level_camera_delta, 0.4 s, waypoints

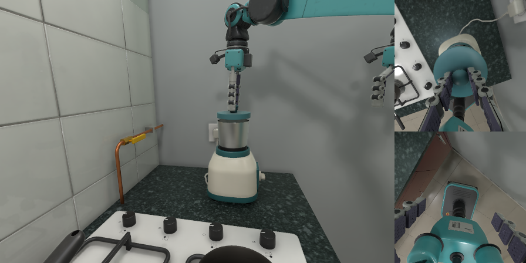R 565 60 573, 0 100 0, 98 0 19, 116. L 116 48 652, -5 100 2, 40 0 91, 29. Camera 361, -1 20 98, 100 3 0

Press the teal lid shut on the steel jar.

R499500500 L498503500500500500490
